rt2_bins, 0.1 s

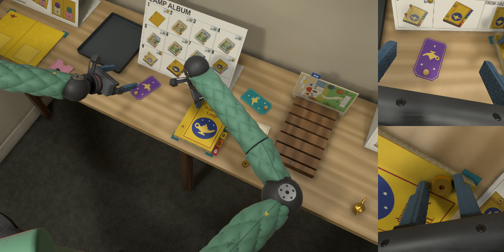R 850 3 40, -1 0 -100, 71 70 -1, 33. L 737 249 179, 80 -19 -58, -23 -97 0, 110. Base. Camera 229 -347 1193, 39 25 -89, 49 -87 -3

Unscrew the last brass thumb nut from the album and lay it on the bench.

0 128 128 128 129 127 87 178 128 128 128 128 128 128 0 128 128 128
